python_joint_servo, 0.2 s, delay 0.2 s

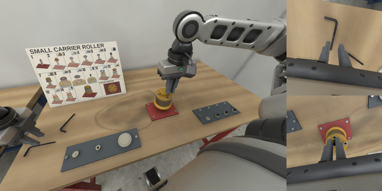R joints 117 71 -102 129 106 -95 -110, 322 -263 168, 0 0 -100, 19 98 0, 9. L joints 98 57 -108 107 91 -78 -55, 425 259 48, 0 0 -100, 96 -26 0, 22. Torso joints 364. Base. Camera 113 -37 421, 64 -32 -70, -45 -89 0
right.servo_j([2.045, 1.236, -1.785, 2.259, 1.843, -1.654, -1.929])
right.gripper.move(0.009)
left.servo_j([1.711, 0.991, -1.885, 1.875, 1.583, -1.362, -0.966])
left.gripper.move(0.022)
torso.move(0.364)
base.move(0.000, 0.000, 0.000)

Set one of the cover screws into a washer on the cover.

right.servo_j([2.017, 1.244, -1.797, 2.276, 1.809, -1.629, -1.919])
right.gripper.move(0.000)
